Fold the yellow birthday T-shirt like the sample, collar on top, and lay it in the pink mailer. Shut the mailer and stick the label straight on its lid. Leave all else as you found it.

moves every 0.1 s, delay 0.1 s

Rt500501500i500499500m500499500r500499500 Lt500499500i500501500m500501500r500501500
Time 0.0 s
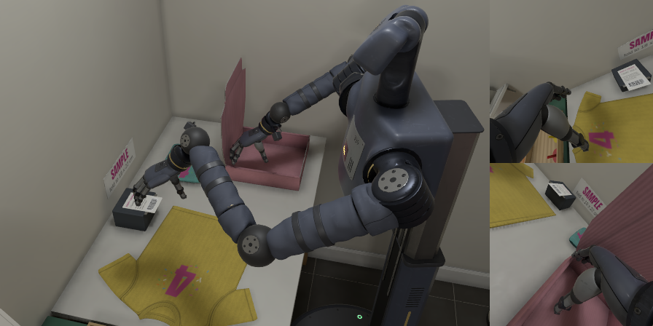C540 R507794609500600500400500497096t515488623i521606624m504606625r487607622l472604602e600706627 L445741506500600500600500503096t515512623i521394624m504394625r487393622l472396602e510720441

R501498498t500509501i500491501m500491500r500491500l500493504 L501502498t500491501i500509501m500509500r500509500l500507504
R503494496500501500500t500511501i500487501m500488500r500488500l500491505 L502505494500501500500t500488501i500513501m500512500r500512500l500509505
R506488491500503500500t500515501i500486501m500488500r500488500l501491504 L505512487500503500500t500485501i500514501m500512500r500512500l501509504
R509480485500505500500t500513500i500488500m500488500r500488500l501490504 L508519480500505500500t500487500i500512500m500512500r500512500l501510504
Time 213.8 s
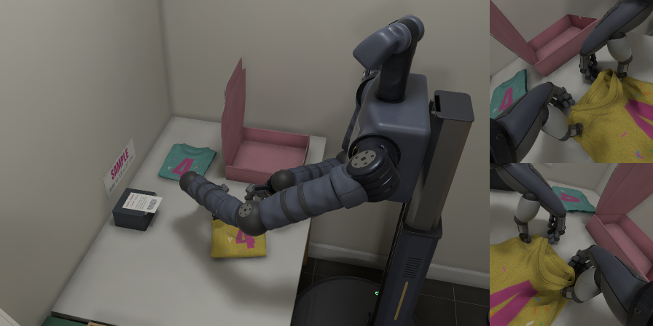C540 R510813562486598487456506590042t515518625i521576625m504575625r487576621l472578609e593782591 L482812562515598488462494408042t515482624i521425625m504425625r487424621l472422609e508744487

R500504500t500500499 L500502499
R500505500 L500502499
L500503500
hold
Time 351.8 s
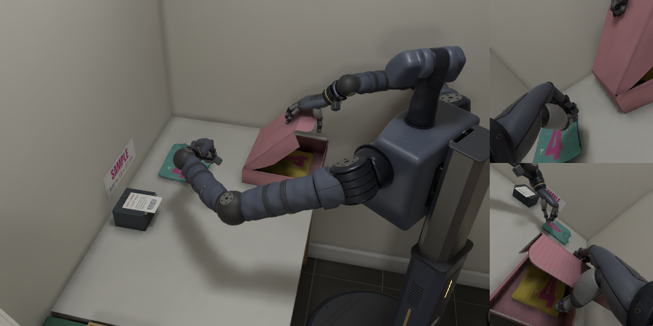C540 R555762619486599506406485529096t515492623i521604624m504606625r488607622l472605602e658729645 L474788605520590538480542411000t515459624i521449626m504451625r488449622l472447609e495746499

R501505500
R500505500500500500500m500498501
R500506500t500501500
R500507500499500500500
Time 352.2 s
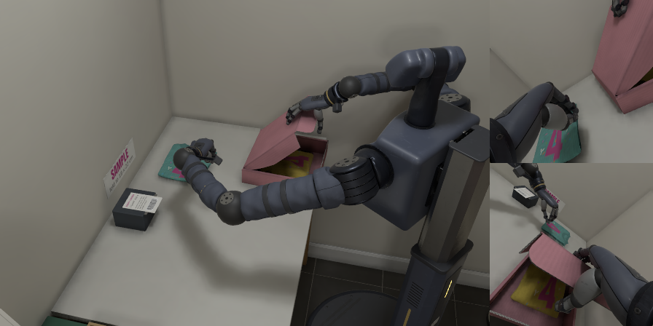C540 R556763619483598507406482529096t515491623i521603625m504605626r488607622l472605602e659731644 L474788605520590538480542411000t515459624i521449626m504451625r488449622l472447609e495746499

R500507500
R500507501500500499500m500499500
R500508501500500499500 L499501501
R500509501500500500500
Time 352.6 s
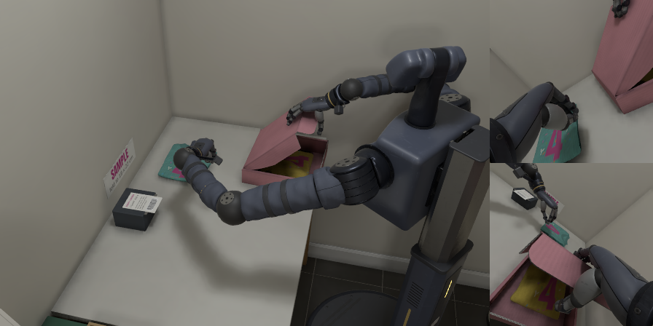C540 R556764619480598507407479529096t515492623i521603625m504605626r488607622l472605602e661732644 L474788605520590538480542411000t515459624i521449626m504451625r488449622l472447609e495746499

R500509501
R500509501499501499500
R499510501500501499500m499500500
R499511501500500499500
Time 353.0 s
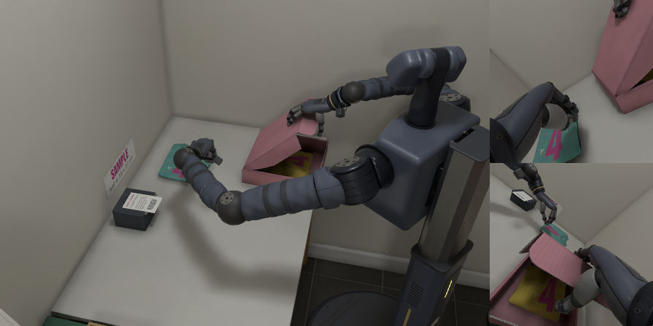C540 R556765619477597508408475529096t515491623i521603625m504605626r488607622l472605602e663734643 L474788605520590538480542411000t515459624i521449626m504451625r488449622l472447609e495746499

R500511501
R500511501499500498500
R499511501499500498500
R499512501499500498500
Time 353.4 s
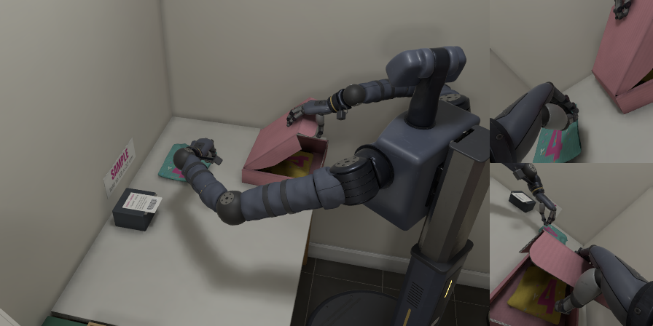C540 R556766619474596509408472528096t515491623i521604624m503606625r488607622l472605602e664735643 L474788605520590538480542411000t515459624i521449626m504451625r488449622l472447609e495746499

R500512501500500499500m501500500
R500512501
R499512501499501498500m501499500
R500500501500500499500
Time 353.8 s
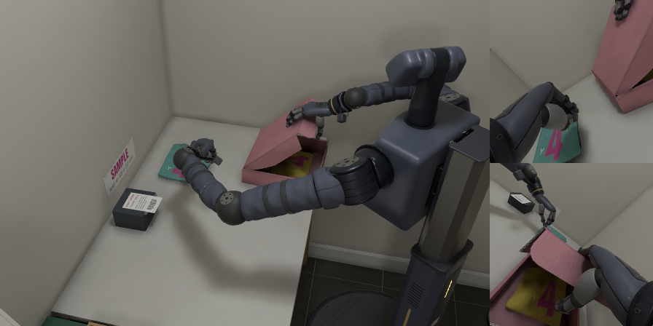C540 R555768619471595510409470528096t515491623i521604624m504607625r488607622l472605602e665737642 L474788605520590538480542411000t515459624i521449626m504451625r488449622l472447609e495746499

Rt501501500
hold
hold
R500502500499500499500
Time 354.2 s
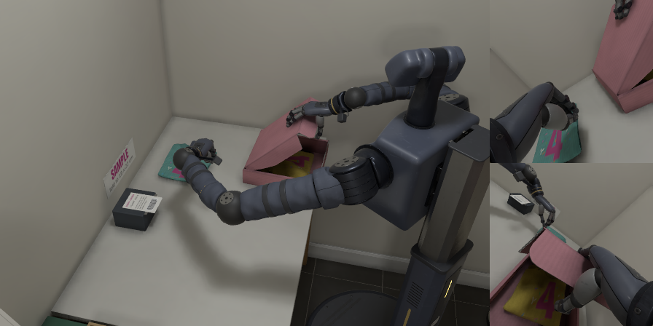C540 R555767619471595510409469528096t516492623i521603625m504606625r488607621l472605602e665736642 L474789605520590538480542411000t515459624i521449626m504451625r488449622l472447609e495746499

hold
Ri499489503m500501500
Rt499500501
hold
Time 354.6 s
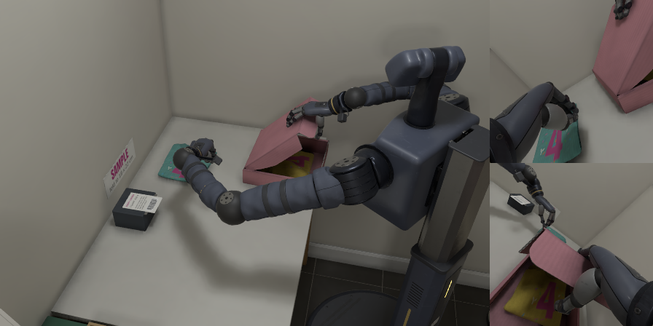C540 R555767619470595510409469528096t516491623i521603625m504606625r488607621l472605602e665736642 L474789605520590538480542411000t515459624i521449626m504451625r488449622l472447609e495746499

hold
R499502501
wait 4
Rt500502500i500489502
hold
hold
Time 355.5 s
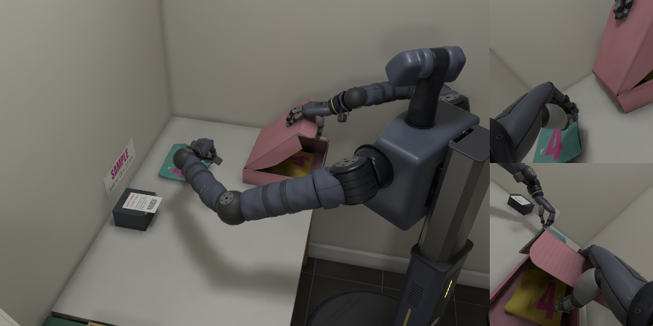C540 R555767619470595510409469528096t515491623i521602625m504607625r488607621l472605602e665736642 L474789605520590538480542411000t515459624i521449626m504451625r488449622l472447609e495746499

Rt503500501i500506498
Rt528519503i501510497m500508499r500503499
Rt554549492i503524488m500520496r498512495l498504498
Rt555577472i505530480m500537484r497524488l494509493
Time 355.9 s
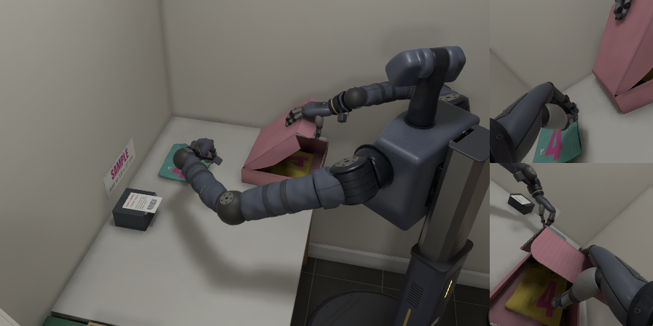C540 R555767619471595509409470528094t545507625i522616620m504616624r487612620l472606601e665736642 L474789605520590538480542411000t515459624i521449626m504451625r488449622l472447609e495746499

Rt523587455i504525480m500532483r496527484l492515487
Rt490570460i503515486r497524482l492514487
Rt476542475i502506493m500510490l493511489
Rt477520490m500506493r499507493
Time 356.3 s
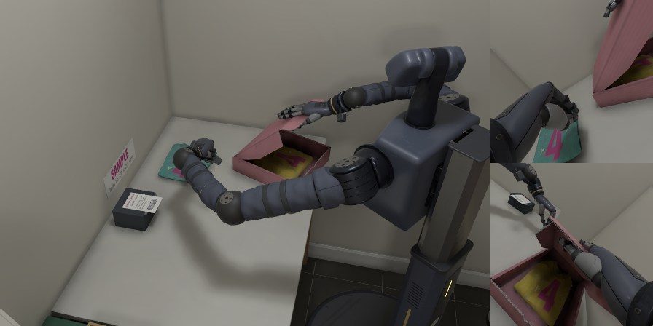C540 R555767619472595510409470527036t570594579i525642599m504649607r483642600l462621589e665736642 L474789605520590538480542411000t515459624i521449626m504451625r488449622l472447609e495746499

Rt478513495i502503496
Rt477512496
Rt477511497i502503496m500501500l500501499
Rt477510498i502502496
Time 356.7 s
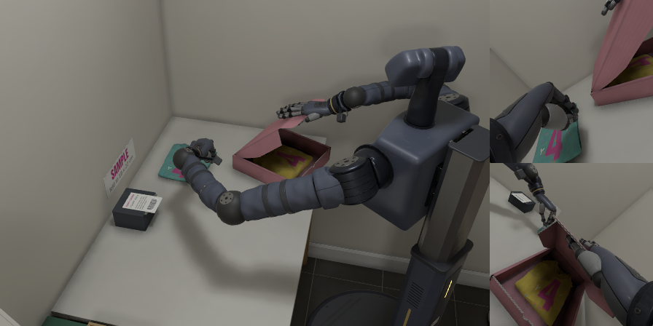C540 R555767620472595511408470527036t566598577i527643598m504653601r483645598l460623585e664736643 L474789605520590538480542411000t515459624i521449626m504451625r488449622l472447609e495746499

Rt475510499i502502496
Rt475510498i501502496l500501499
Rt476510497i501502495
Rt475510497i500503495
Rt475511496i500503494
